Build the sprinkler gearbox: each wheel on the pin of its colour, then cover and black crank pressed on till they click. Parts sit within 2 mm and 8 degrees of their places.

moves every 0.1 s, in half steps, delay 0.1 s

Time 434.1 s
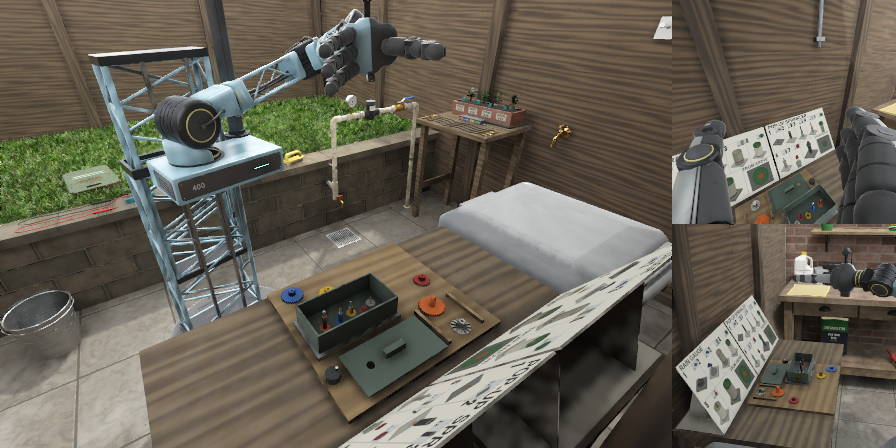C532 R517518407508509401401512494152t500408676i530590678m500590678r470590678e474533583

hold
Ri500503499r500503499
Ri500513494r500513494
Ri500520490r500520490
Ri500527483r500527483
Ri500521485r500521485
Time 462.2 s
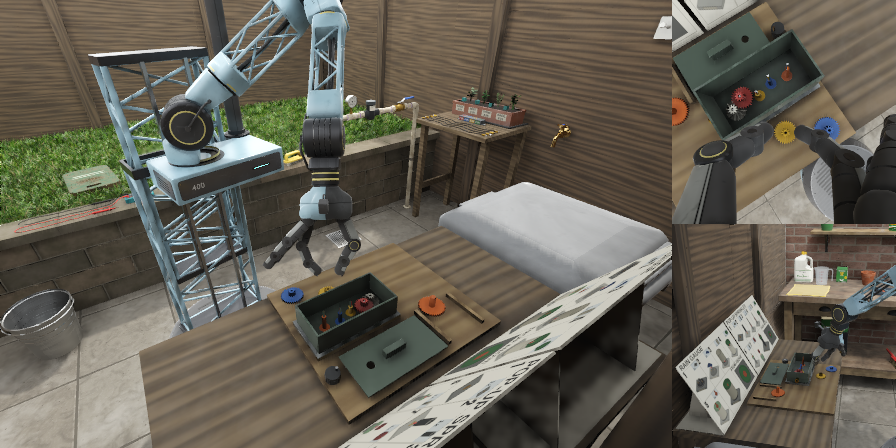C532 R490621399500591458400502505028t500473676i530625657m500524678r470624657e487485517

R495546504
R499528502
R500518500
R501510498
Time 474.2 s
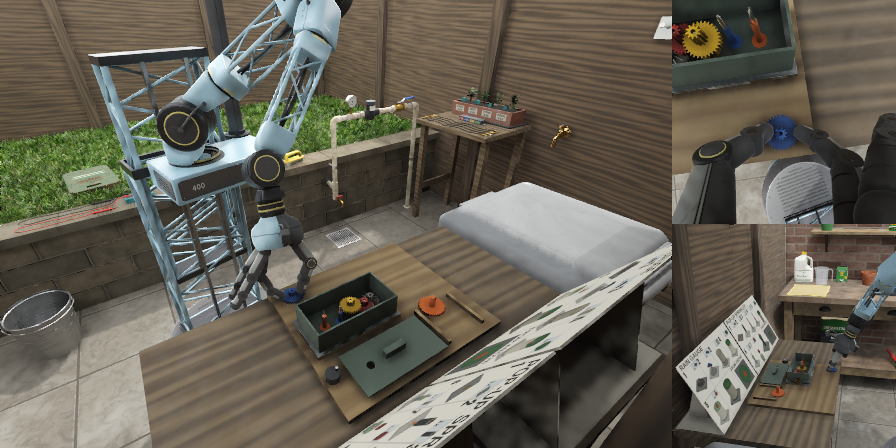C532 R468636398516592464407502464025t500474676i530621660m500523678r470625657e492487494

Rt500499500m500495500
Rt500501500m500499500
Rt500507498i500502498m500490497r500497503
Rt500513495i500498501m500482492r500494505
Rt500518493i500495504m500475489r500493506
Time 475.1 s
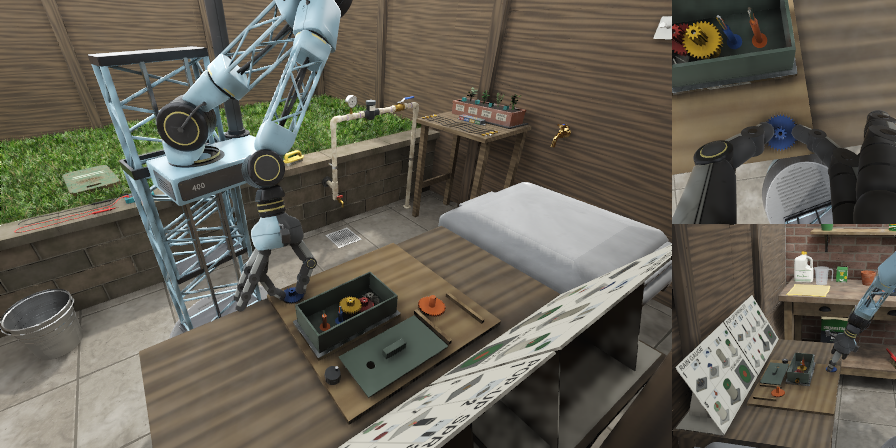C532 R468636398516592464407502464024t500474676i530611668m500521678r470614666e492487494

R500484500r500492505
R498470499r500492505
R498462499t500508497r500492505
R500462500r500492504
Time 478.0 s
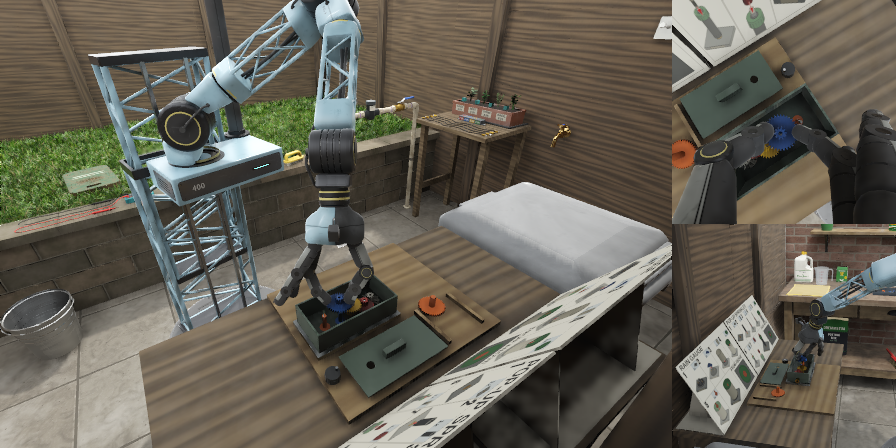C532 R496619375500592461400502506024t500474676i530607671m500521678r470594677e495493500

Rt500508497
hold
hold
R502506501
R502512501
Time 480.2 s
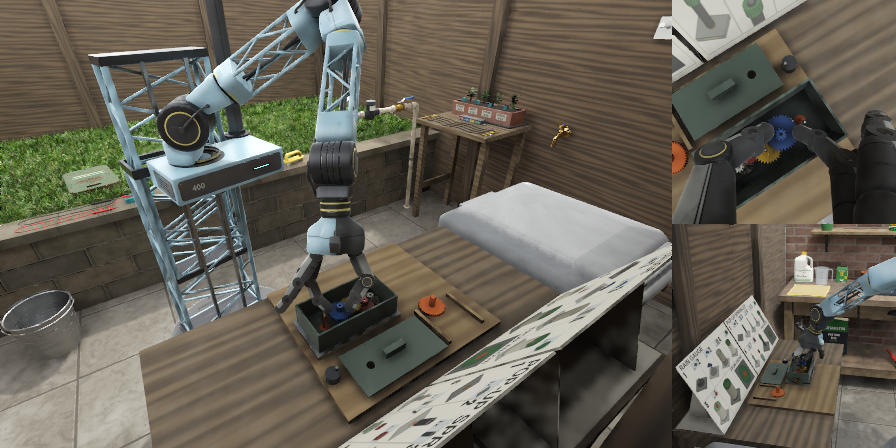C532 R497625375500592461400502506024t500474675i530613667m500522678r470611668e498496498

hold
R500498500i500505496
R500494500i500504496
R508480503i500502498
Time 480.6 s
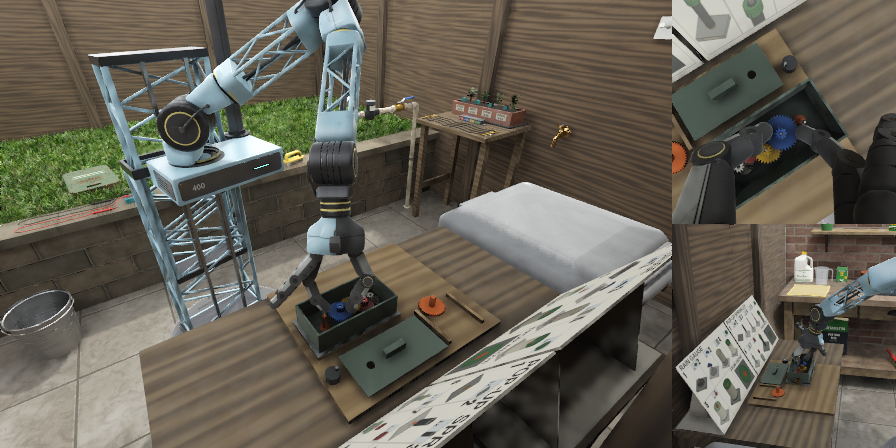C532 R497625375500592461400502506031t500472676i530623659m500526678r470623658e498496498

R521466505499502502500t500501500m500498500
R548464513499512502500t500504500m500495500
R575474520496524502500t500504499i500499501m500493498r500501499
R597486526493532502500t500500501i500499500m500499500
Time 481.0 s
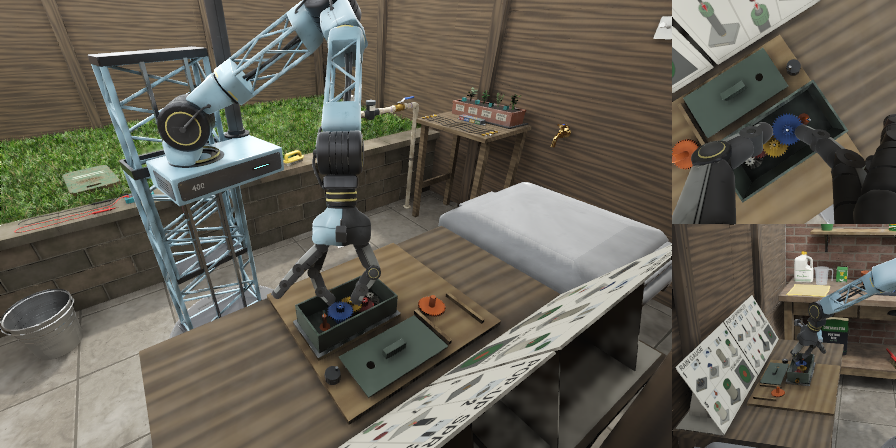C532 R501620377498592460400502509028t500473676i530625657m500525678r470623658e498498504

R608492529492534504500t500499500i500500499m500499500r500502498
R612494530493532502500t500505499i500498502m500492498r500500499e538620560
R612496527493532502500t500501500i500501499m500499500r500502498
R612498527492532501500t500503499i500500501m500497499
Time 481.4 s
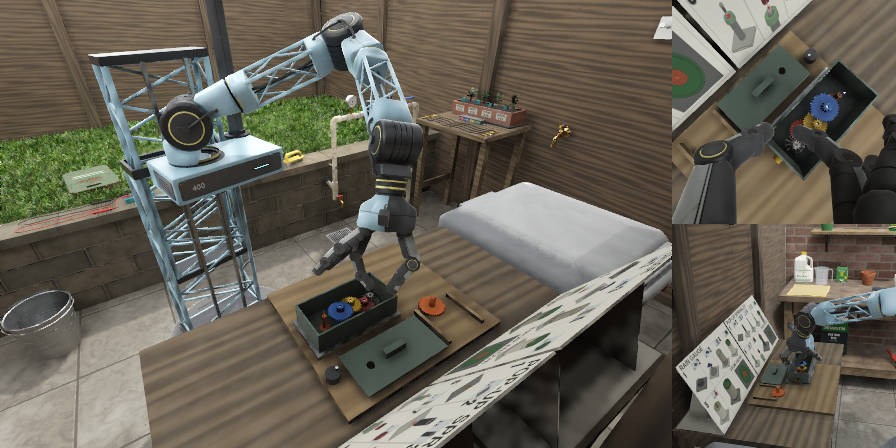C532 R521617382487590458405501531022t500475675i530624657m500520677r470622660e507520518

R609502527492532501500t500500501i500501499m500504502
R594520524494528501500m500503501r500505496
R574542517494522501500
R546552509497512500500r500503497
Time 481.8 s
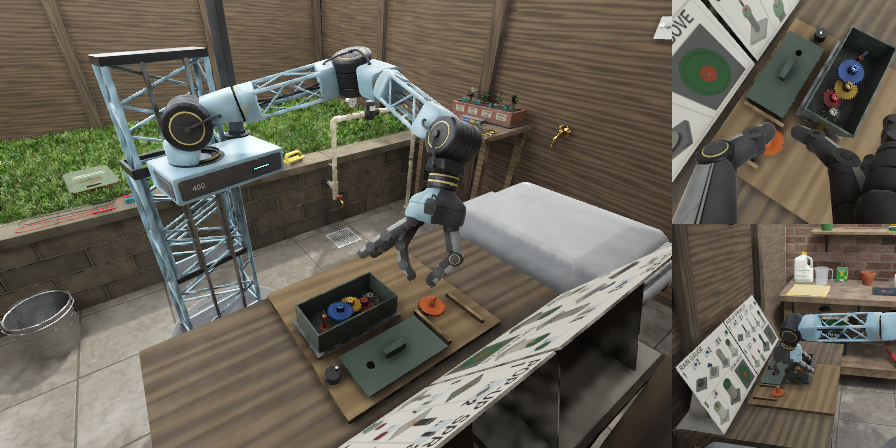C532 R542618387476587457414501551020t500476676i530624657m500520678r470622660e512539520

R522548504e508540493
R504532501
R498522499
R498512499
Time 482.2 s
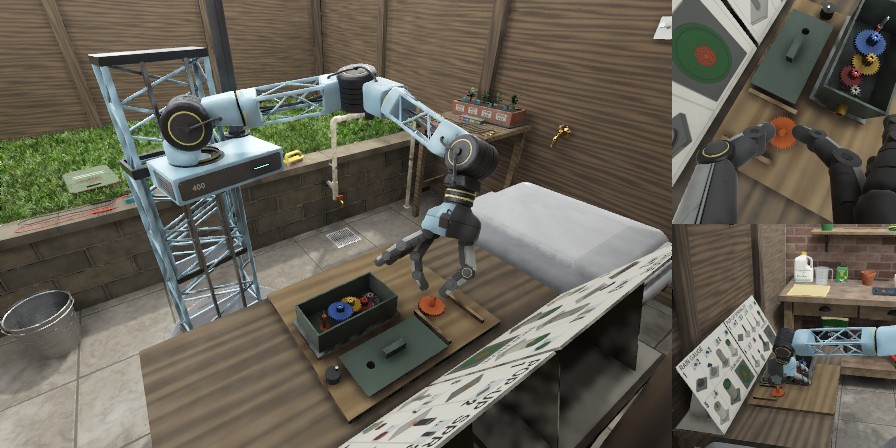C532 R549627388473586457417501556021t500476676i530624657m500521678r470625657e514548518

R498506499501500498500
hold
hold
R502514501
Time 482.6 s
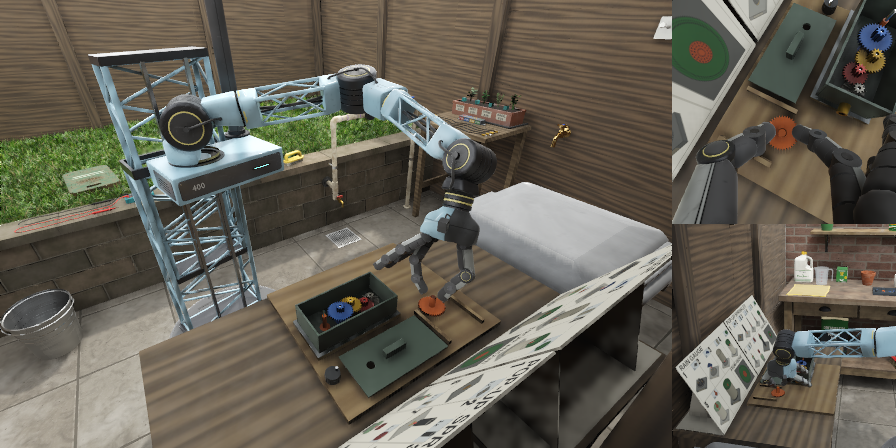C532 R548629388473587458417502556021t500476676i530624657m500521678r470625657e514548518

R502528501
R500530500
R500520500
R500510500
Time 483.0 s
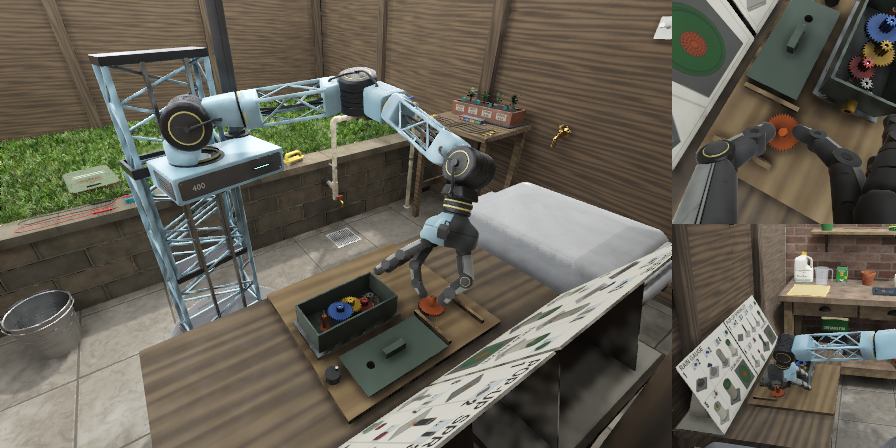C532 R549633388473587458417502556021t500476676i530624657m500521678r470625657e514550518

R500506500
hold
R498500499
hold
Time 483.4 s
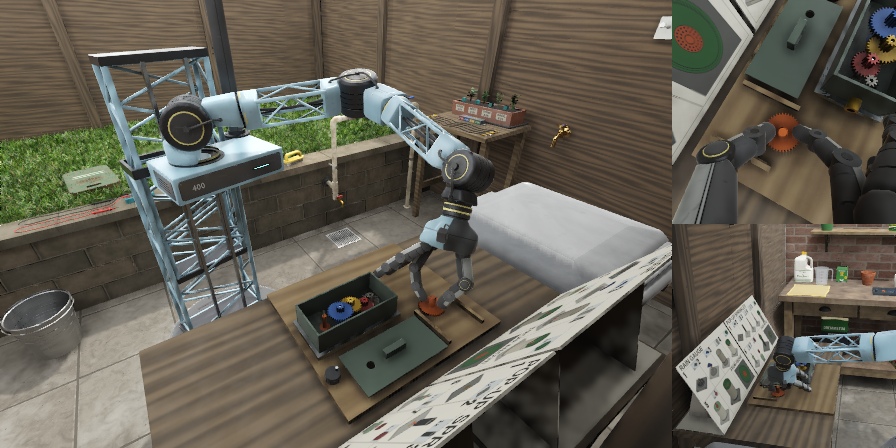C532 R549634388473587458417502556021t500476676i530624657m500521678r470625657e514551518

hold
R498498499
Rt500502500m500498500
Rt500506500m500495500
hold
Rt500506500m500495500
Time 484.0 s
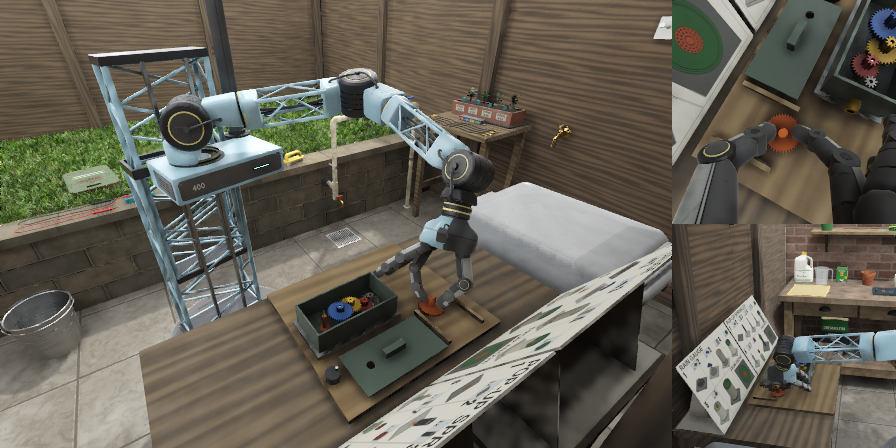C532 R549634388473587458417502556018t500478676i530624657m500519678r470625657e514551517

Rt500506500m500495500
Rt500501499m500498499
Rt500505498i500498502m500492497r500497503
Rt500509496i500494505m500485494r500493506
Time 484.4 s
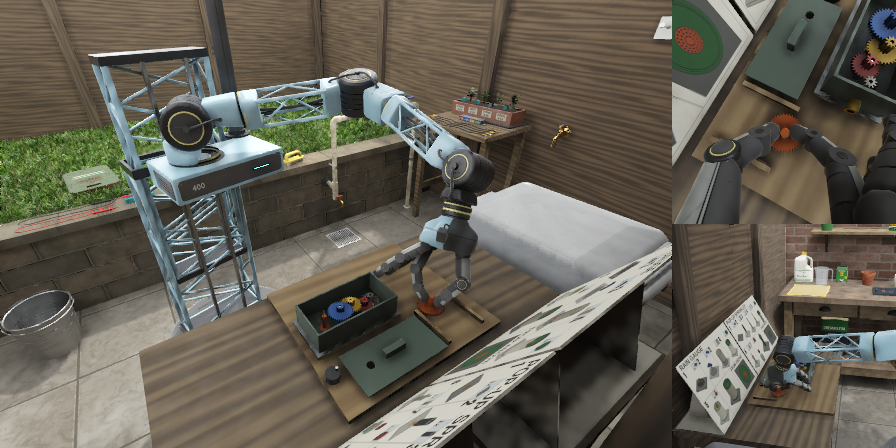C532 R549634388473587458417502556011t500483677i530624657m500517679r470625657e514551517

Rt500511495i500493506m500482492r500493506
Ri500492506r500492506
R498498499t500512496i500492506r500492506
R498492499t500511496i500492506m500483493r500492506
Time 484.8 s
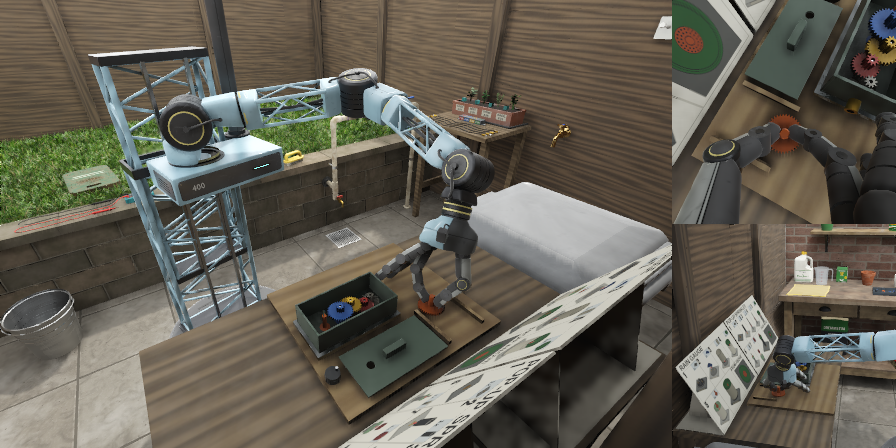C532 R549634388473587458417502556008t500484675i530617663m500515678r470617663e514551517

R500482500i500492505r500492505
R499470502i500492505r500492505
R499462502i500492505r500492505
R500462500i500492505r500492505e498486503
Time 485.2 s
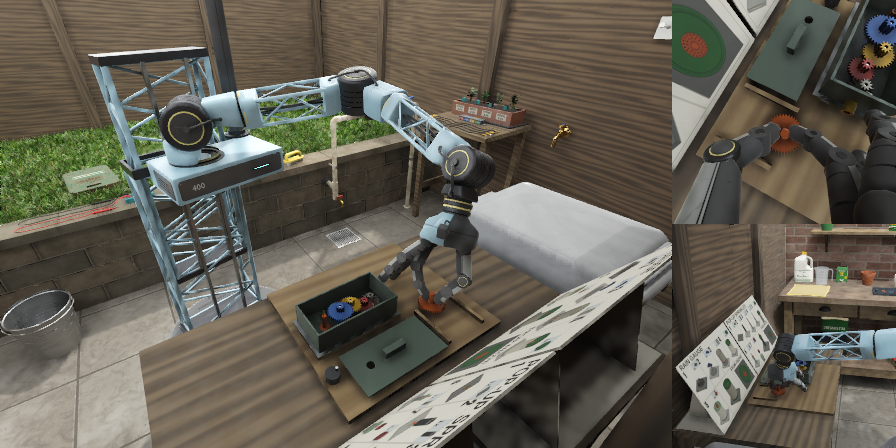C532 R548631388473587458417502556008t500484676i530607669m500515678r470607670e514549518

R500470500i500492504
R500486500
R498494499i500495502
hold
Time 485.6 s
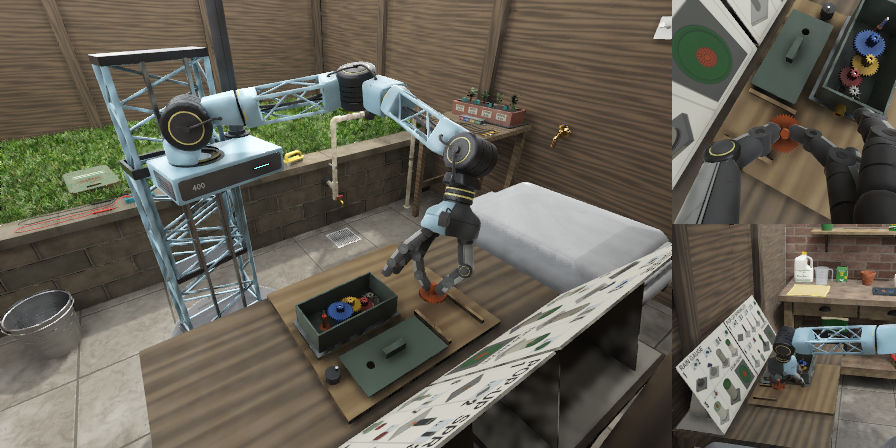C532 R548625388473587458417502556008t500484676i530598675m500515678r470600675e513546518

hold
hold
R498478499
R490458497
R461442489500494500500
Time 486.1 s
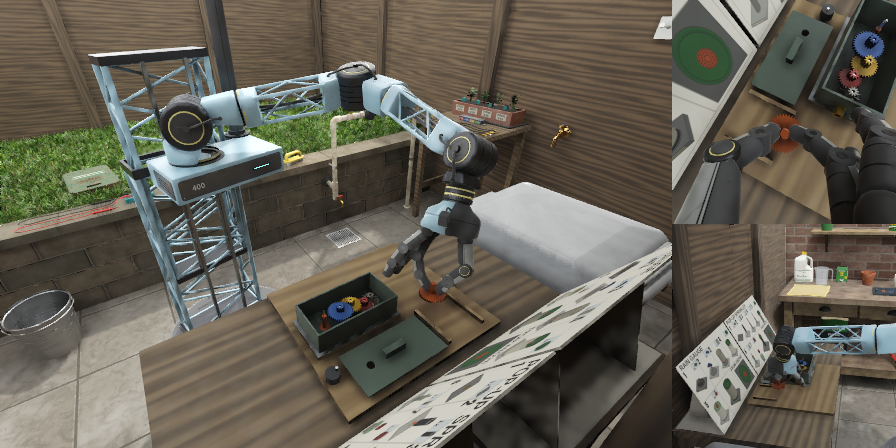C532 R548624388473587458417502556008t500484676i530596676m500515678r470599675e513546518

R431448479500486500500
R404466472499480502500e482444524
R392486468500478503500e483446517
R388498468500476503500e482442507
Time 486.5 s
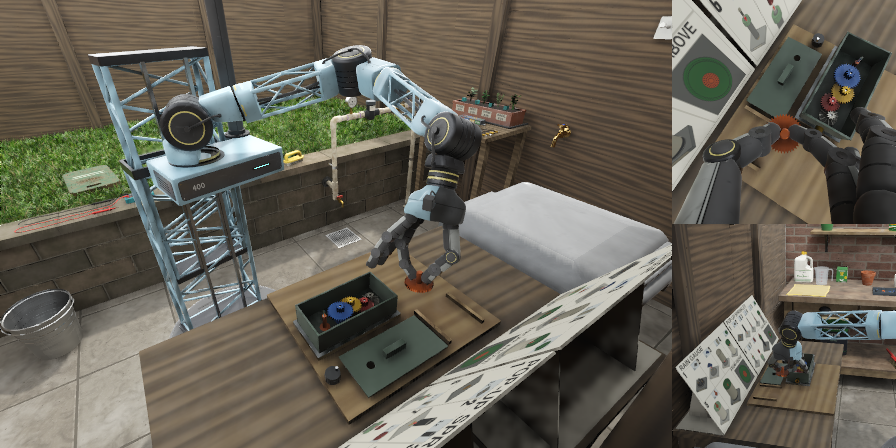C532 R537614385477587456413502549008t500484676i530596676m500515678r470599675e511535521

R386498466500476503500
R383498467499478502500
R386500466499478502500
R390500467500478503500e471410454
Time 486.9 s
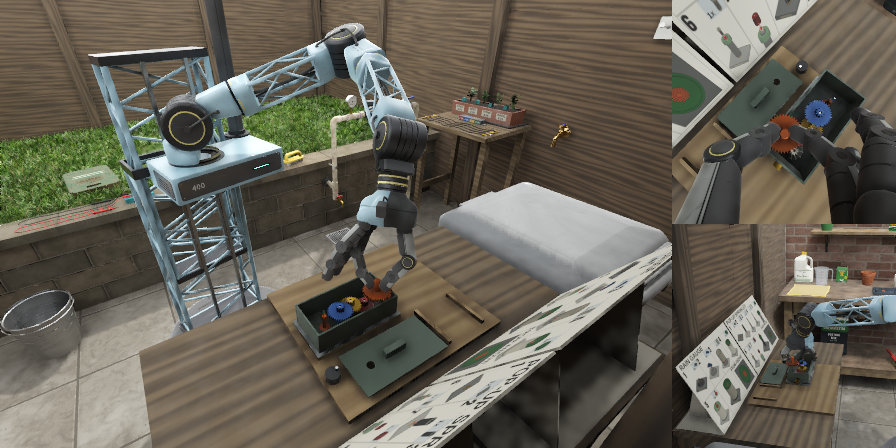C532 R514614378484587453406501533008t500484676i530596676m500515678r470599675e507521520

R400502471500478503500e469412448
R422504478500484503500
R445506484500490500500
R467508491
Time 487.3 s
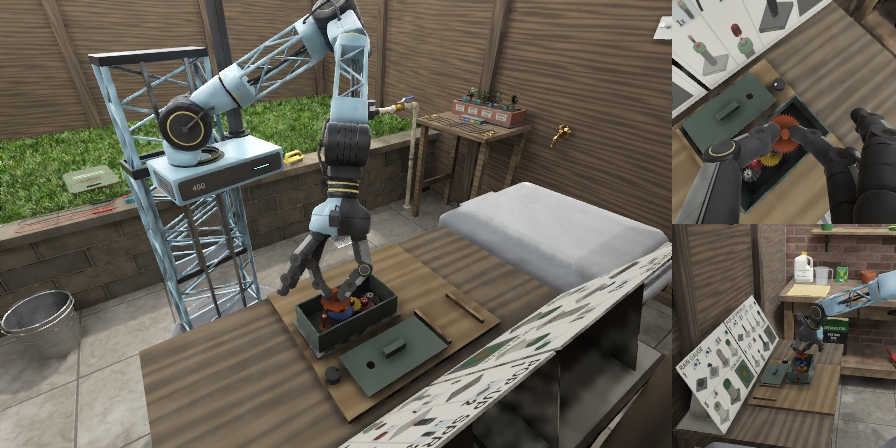C532 R494614373490587451402500519008t500484676i530596676m500515678r470599675e500503510

R482508494500498500500
R494506498
R500504500
hold
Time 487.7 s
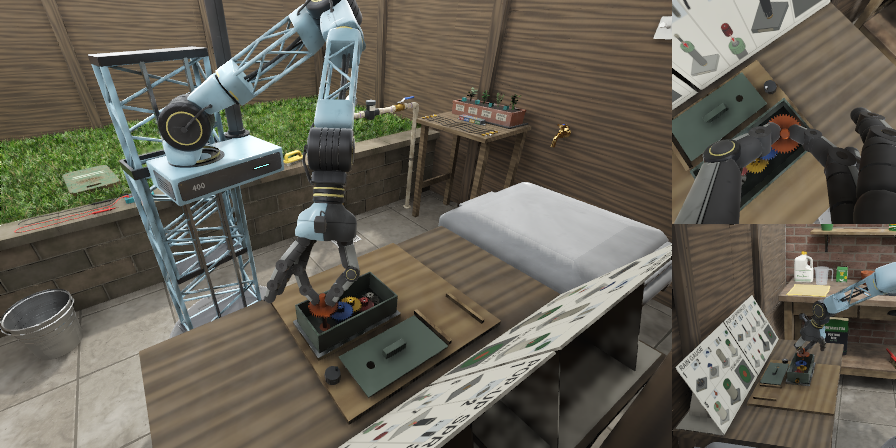C532 R490616371492587451401500516008t500484676i530596676m500515678r470599675e498498505

R500502500
hold
hold
hold
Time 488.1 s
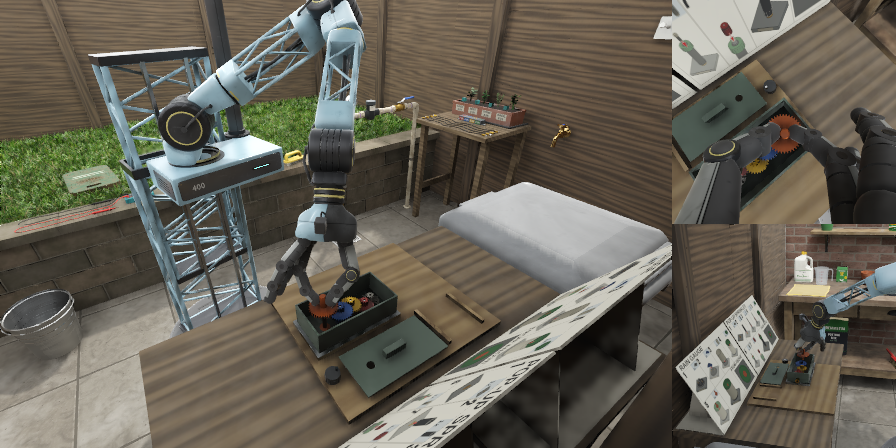C532 R490617371491587451401500517008t500484676i530596676m500515678r470599675e498498505

R500506500
R500512500
R500514500
R500512500
R500512500
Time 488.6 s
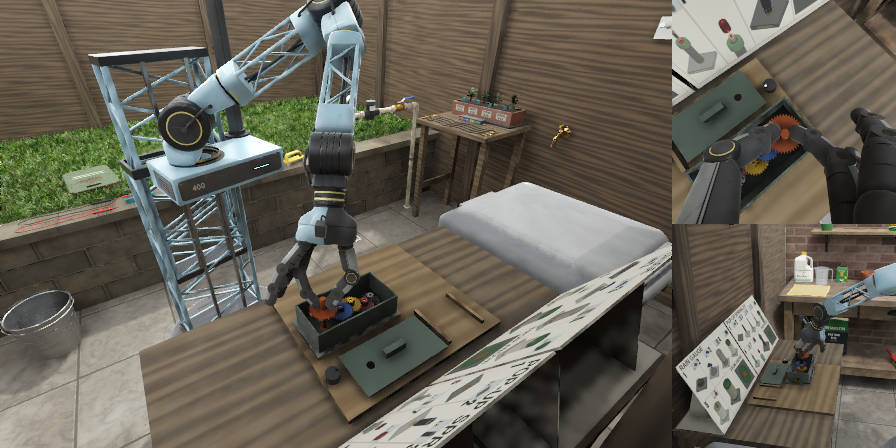C532 R490618371491587451401500517008t500484676i530596676m500515678r470599675e499499505

R500514500
R500514500
R499510502
R500506500
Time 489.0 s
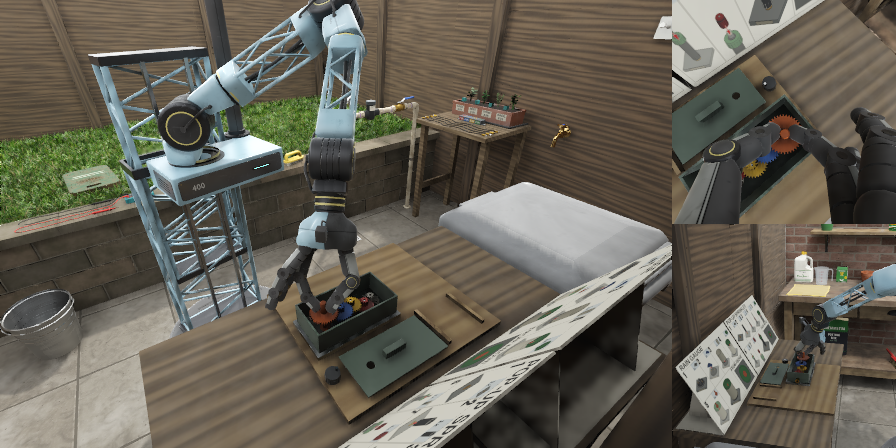C532 R490621371491587451401500517008t500484676i530596676m500515678r470599675e499500503

R500504500
hold
hold
hold
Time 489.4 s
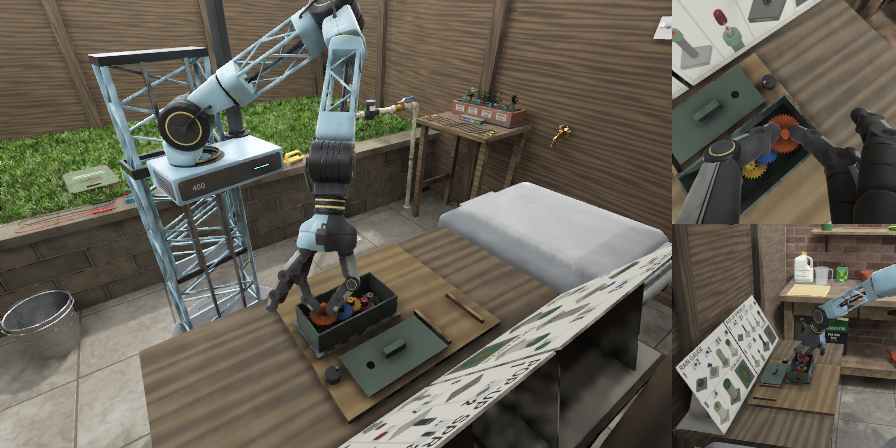C532 R490622372491587451401500517008t500484676i530596676m500515678r470599675e500500503

Rt500506498m500491497
Rt500501500m500499500
Rt500499500m500501500
hold
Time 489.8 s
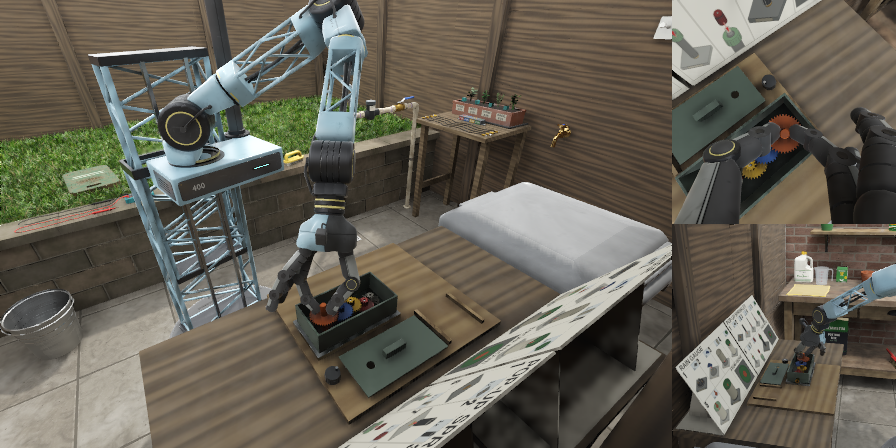C532 R490622372491587451401500517010t500483676i530596676m500517679r470599675e500500503

Rt500499499m500500499
Rt500499499m500500499
Rt500496500m500503500
Rt500495500m500504500
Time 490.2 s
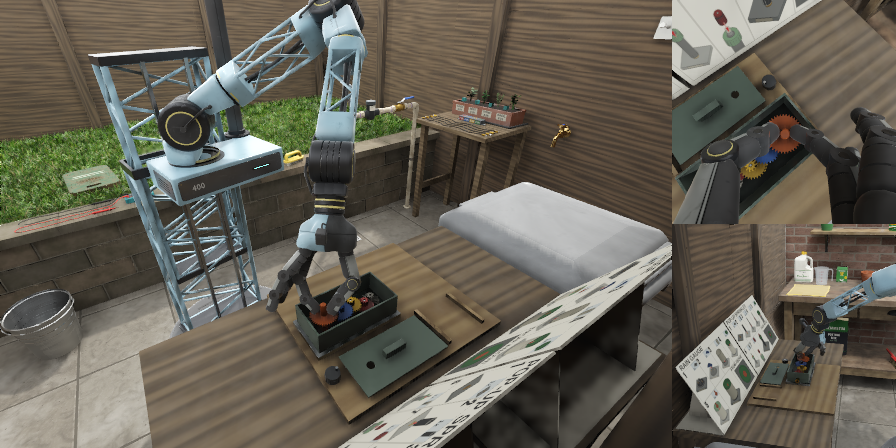C532 R490622372491587451401500517013t500481675i530596676m500518678r470599675e500500503

Rt500497500i500504498m500502500r500503498
Ri500515492r500514491
Ri500517491r500515490
R498498499t500499500i500516490r500516489
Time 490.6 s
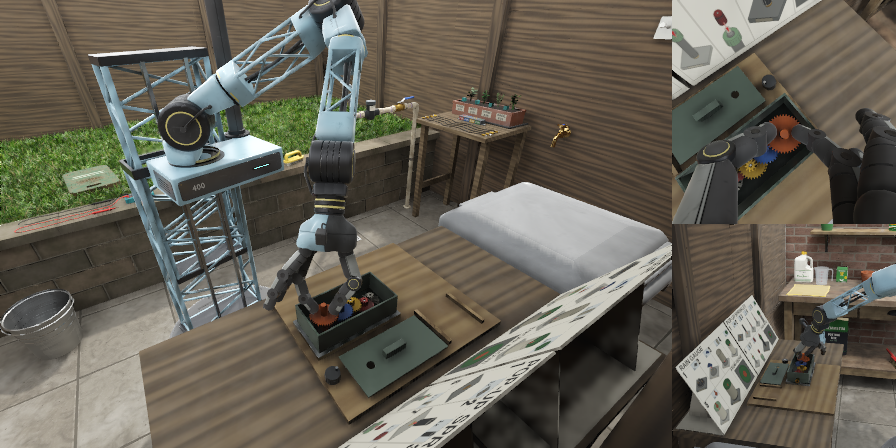C532 R490622372491587451401500517019t500478675i530605671m500520678r470607670e500500503

R501488498t500496500i500515489m500504500r500513490
R508470496t500492500i500511491m500507500r500510492
R523466489506490502500t500490500i500508494m500510500e494486495
R541476481515472503500t500488500m500511500e483466455
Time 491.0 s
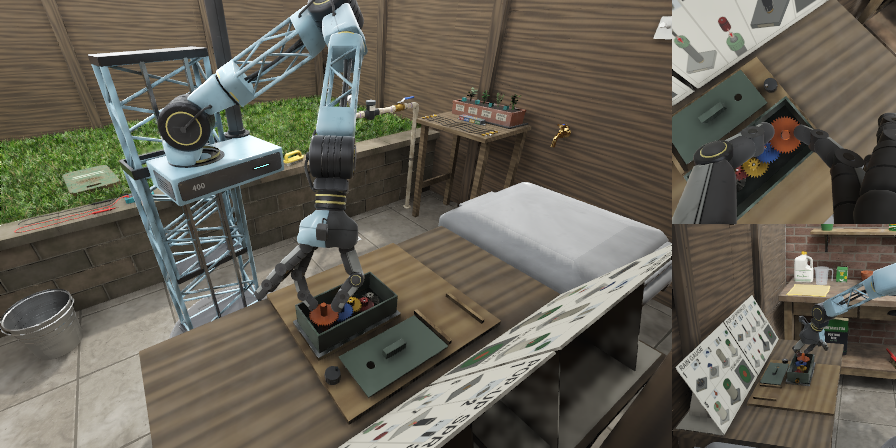C532 R491618371492587451401500516028t500473676i530622659m500525678r470623659e499499504

R559492466524456505500t500488500m500512500e475452412
R576500457529444504500t500489500i500501499m500511500e474458387
R590504454532440504500m500507500e477476375
R596506453533438502500e484496372
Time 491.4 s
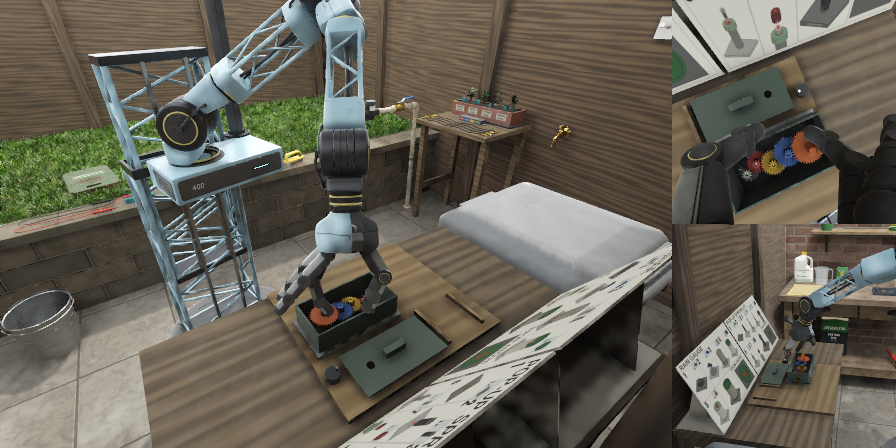C532 R504617365502594465401496484055t500460676i530624657m500539678r470624657e496493490

R586512456530444502500
R569520463526452502500
R546534477519466501500
R525542489
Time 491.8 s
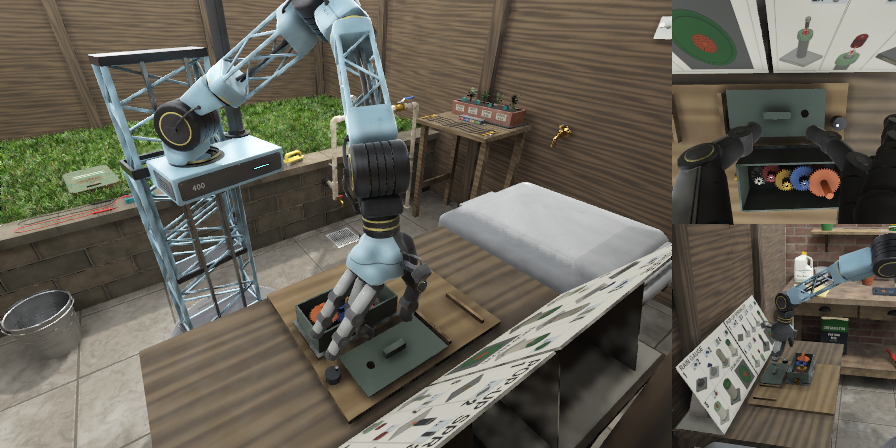C532 R520620357508599486414500450059t500458676i530625657m500540678r470624657e494495468

R510542497504496498500
R503530500
R498516499
hold
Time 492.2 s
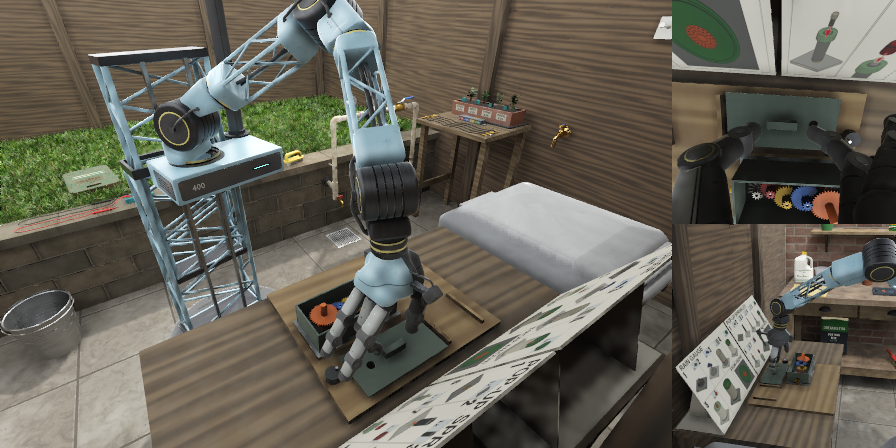C532 R522627356509599489416502447059t500458676i530625657m500540678r470624657e495500461

R502504501
R500502500
hold
hold
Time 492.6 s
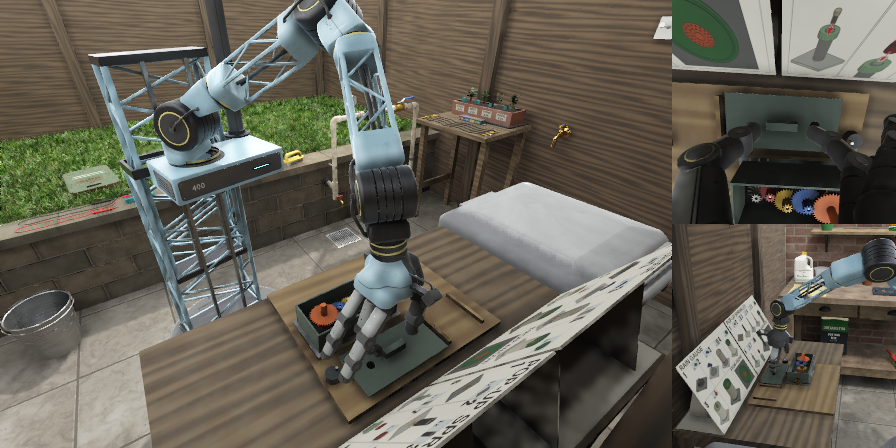C532 R523628356509599489415502447059t500458676i530625657m500540678r470624657e495500461

hold
R502514501
R503526500
R503528500
R500518500e508514499
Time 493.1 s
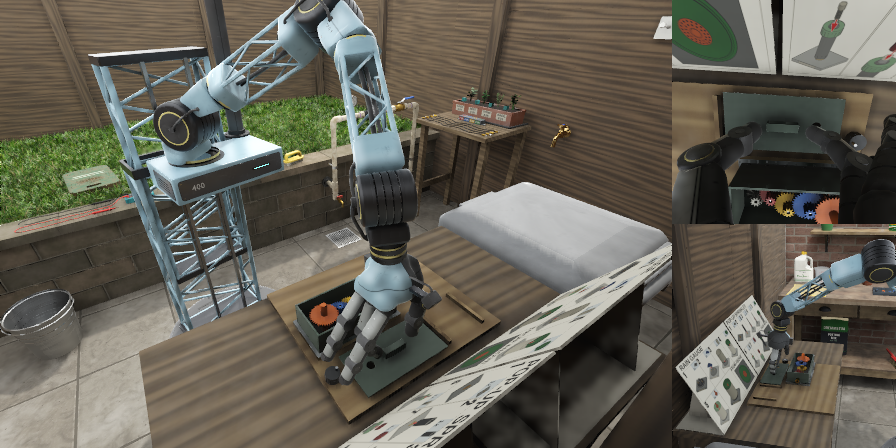C532 R523631357509599489416502447059t500458676i530625657m500540678r470624657e496501460

R499510502
hold
R500504500
hold
